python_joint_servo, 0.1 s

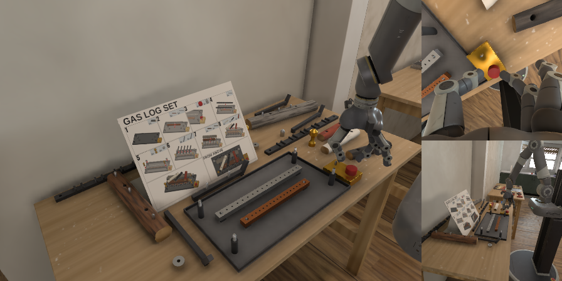R joints -2 19 -34 140 18 32 74, 358 -162 87, 1 3 -100, -72 -69 -2, 33, tips 0 -29 175, 30 98 174, 0 27 177, -30 99 174. Torso joints 756. Base. Camera 114 653 644, 62 -57 -54, -70 -71 -6
arm.servo_j([-0.027, 0.325, -0.585, 2.436, 0.308, 0.563, 1.297])
arm.gripper.move(0.033)
arm.move_thumb(0.000, -0.029, 0.175)
arm.move_index(0.030, 0.098, 0.174)
arm.move_middle(0.000, 0.027, 0.177)
arm.move_ring(-0.030, 0.099, 0.174)
torso.move(0.756)
base.move(0.000, 0.000, 0.000)

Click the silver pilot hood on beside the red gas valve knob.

arm.servo_j([-0.026, 0.372, -0.566, 2.292, 0.239, 0.678, 1.241])
arm.gripper.move(0.027)
arm.move_thumb(0.000, -0.027, 0.175)
arm.move_index(0.030, 0.123, 0.158)
arm.move_middle(0.000, 0.022, 0.176)
arm.move_ring(-0.030, 0.124, 0.158)
